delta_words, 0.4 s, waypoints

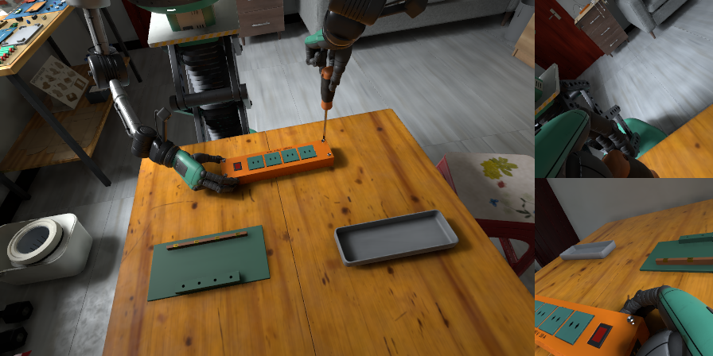R -159 533 476, 78 55 31, 37 0 -93, 68, tips 15 6 124, 24 90 125, 6 88 125, -10 43 56, -22 42 51. L 103 334 545, -4 100 5, 13 5 -99, 24, tips 14 -27 124, 23 -65 125, 6 -67 126, -10 -43 56, -21 -38 54. Base. Camera 1237, -8 77 64, 99 10 0

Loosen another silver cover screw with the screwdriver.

R right 0 close 14t503529497i499484500m500483497r500499500l501499501 L down 4 tipaway 0 close 14t503473491i498512496m499515494r501501500l501500500 B500500500
